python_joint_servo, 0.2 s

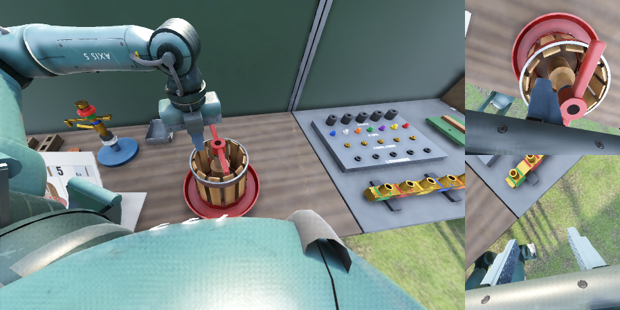R joints 132 93 -103 126 -83 102 34, 338 -391 312, 27 0 -96, 0 -100 0, 66. L joints 104 60 -93 132 -79 92 -70, 330 207 234, 1 0 -100, 62 -78 1, 0. Torso joints 391. Base. Head 22 50. Camera 100 29 534, 59 24 -77, 37 -93 0
right.servo_j([2.304, 1.627, -1.800, 2.208, -1.450, 1.773, 0.598])
right.gripper.move(0.066)
left.servo_j([1.813, 1.044, -1.620, 2.301, -1.380, 1.604, -1.215])
left.gripper.move(0.000)
torso.move(0.391)
base.move(0.000, 0.000, 0.000)
head.move(0.379, 0.880)

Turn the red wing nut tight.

right.servo_j([2.301, 1.630, -1.803, 2.210, -1.454, 1.769, 0.597])
left.servo_j([1.799, 0.939, -1.652, 2.137, -1.409, 1.583, -1.281])
torso.move(0.393)
head.move(0.378, 0.878)
